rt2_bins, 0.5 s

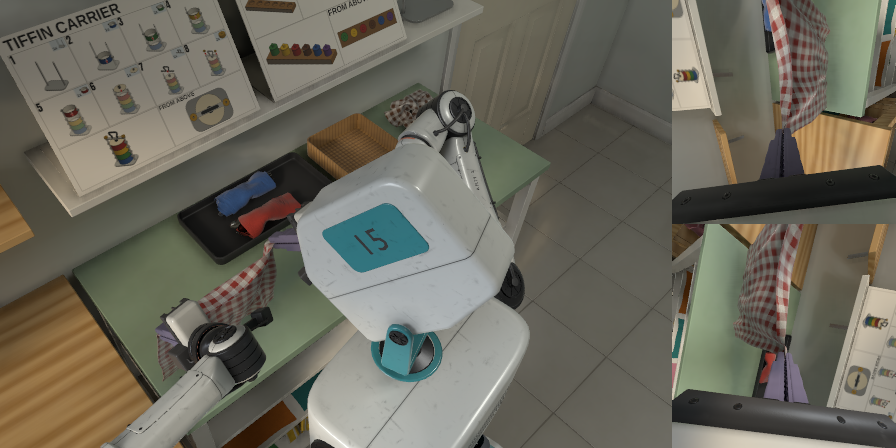R 426 -101 1087, 79 -3 -62, 62 -2 79, 2. L 433 168 1087, 79 -3 -61, -61 2 -79, 2. Base. Camera -123 403 1942, 42 -52 -74, -77 -63 0

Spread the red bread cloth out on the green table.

0 128 128 128 128 129 130 255 128 128 128 128 128 129 255 54 121 164
